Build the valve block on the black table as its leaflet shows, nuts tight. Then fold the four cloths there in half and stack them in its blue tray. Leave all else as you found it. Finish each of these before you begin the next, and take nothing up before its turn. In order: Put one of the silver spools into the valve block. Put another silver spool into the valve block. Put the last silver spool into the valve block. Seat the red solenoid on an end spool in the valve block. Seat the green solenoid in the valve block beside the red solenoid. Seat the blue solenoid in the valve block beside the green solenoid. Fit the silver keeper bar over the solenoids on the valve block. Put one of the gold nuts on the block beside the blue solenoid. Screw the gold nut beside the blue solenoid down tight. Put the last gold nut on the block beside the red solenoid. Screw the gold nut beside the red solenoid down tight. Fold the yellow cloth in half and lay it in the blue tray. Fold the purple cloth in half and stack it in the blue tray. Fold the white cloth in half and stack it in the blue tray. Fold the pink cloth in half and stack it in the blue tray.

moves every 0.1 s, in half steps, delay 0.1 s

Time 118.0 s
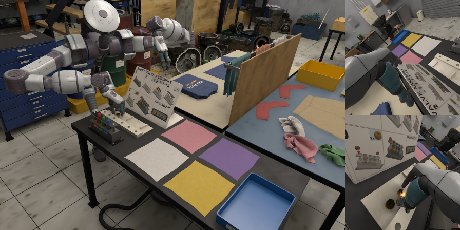C533 R418729609500600500595500468024t521527653i522589655m509554593e283667581 L484650636500600500445500584119t522514652i530370654m506370654e532639746

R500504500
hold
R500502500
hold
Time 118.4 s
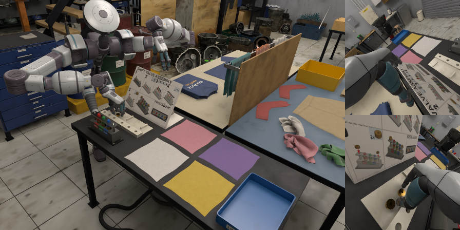C533 R418730609500600500595500468024t521527653i522589655m509554593e283668581 L484650636500600500445500584119t522514652i530370654m506370654e532639746

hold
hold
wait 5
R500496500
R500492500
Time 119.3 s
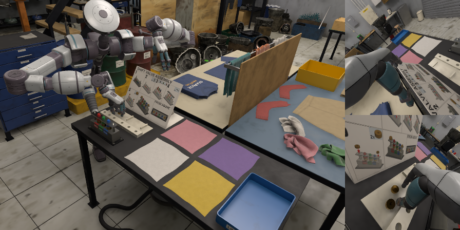C533 R418730609500600500595500468024t521527653i522589655m509554593e283668581 L484650636500600500445500584119t522514652i530370654m506370654e532639746

R500484500
R500478500500498500500e502480499
R500476500e501480498
R500478500500494500500
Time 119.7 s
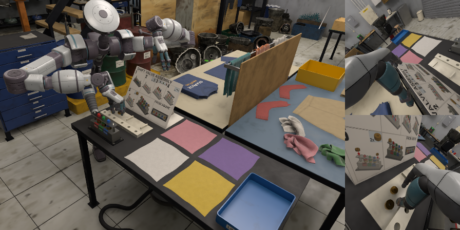C533 R418727609500600500595500468024t521527653i522589655m509554593e283666581 L484650636500600500445500584119t522514652i530370654m506370654e532639746

R502484501500482500500
R501488502502470501500
R501492504502464501500
R502492507500464500500
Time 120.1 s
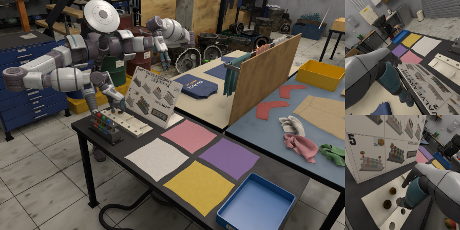C533 R418724609500600500598500479024t521527653i522589655m509554593e282663581 L484650636500600500445500584119t522514652i530370654m506370654e532640746

R502494509500464500500
R504494509502462501500
R504496509502462501500e509490496
R504498509502462501500e512490495
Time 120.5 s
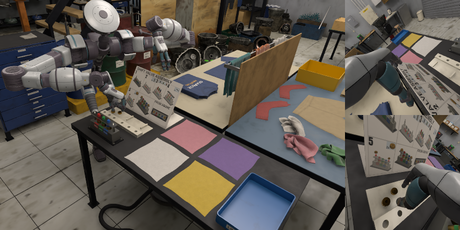C533 R418722611500600500600500505024t521527653i522589655m509554593e281662581 L484650636500600500445500584119t522514652i530370654m506370654e532640746

R502500509500464500500
R502500507500464500500
R502500509502462501500
R504502509502462501500
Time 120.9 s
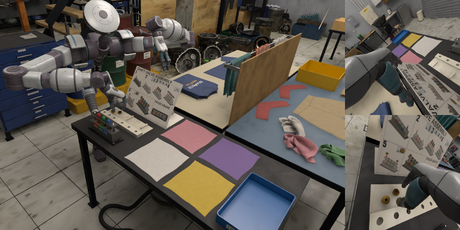C533 R419722613500600500595500531024t521527653i522589655m509554593e284661580 L484650636500600500445500584119t522514652i530370654m506370654e532640746

R504502509500462500500
R504504509500464500500e525504492
R504504509502464501500e529504491
R502506509501464502500e534506490
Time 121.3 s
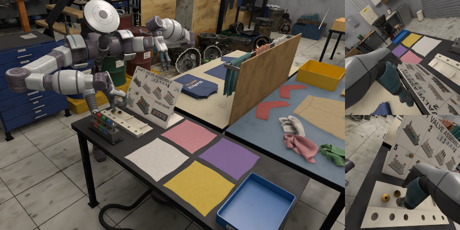C533 R419722614501600500583500555024t521527653i522589655m509554593e288663579 L484650636500600500445500584119t522514652i530370654m506370654e532640746

R502508507499464502500e534512490
R501508502500466500500e527512493
R501516502500478500500e520512495
R500524500e509512498
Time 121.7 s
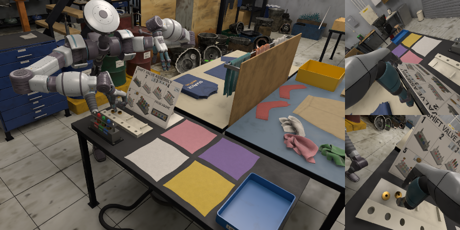C533 R420724616500600500567500574024t521527653i522589655m509554593e294665577 L484650636500600500445500584119t522514652i530370654m506370654e532640746

R500528500e506508500
R500524500e502508501
R500516500
R500510500
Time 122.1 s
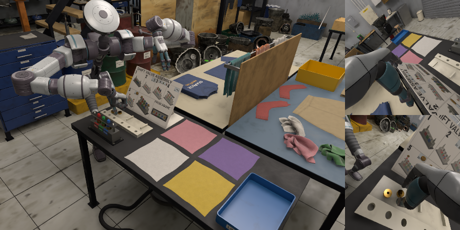C533 R420729616500600500564500577024t521527653i522589655m509554593e296667577 L483650636500600500445500584119t522514652i530370654m506370654e532640746

hold
hold
hold
Rt500504500i500498500
R499502498t500507500i500494500
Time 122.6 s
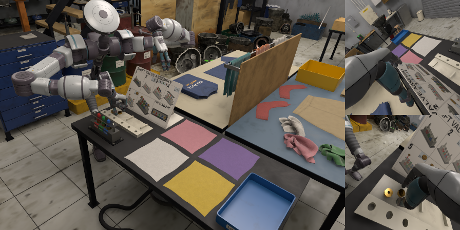C533 R420730616500600500564500576024t521527653i522589655m509554593e296667577 L484650636500600500445500584119t522514652i530370654m506370654e532640746

Ri501495500
Rt500505500i501494500
Rt500504500i501494500
Rt500504500i500495500
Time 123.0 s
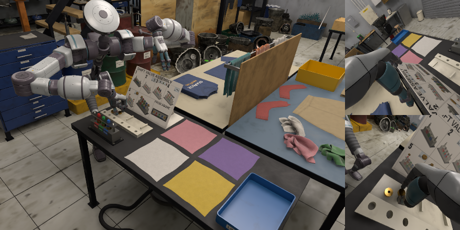C533 R420730616500600500564500576014t521534653i523583655m509554593e295668577 L484650636500600500445500584119t522514652i530370654m506370654e532640746

Rt500501500i500494500
Rt500503499i500496499
R500502500t501506498i501493498m500500497
Rt501511497i501490497m500499496
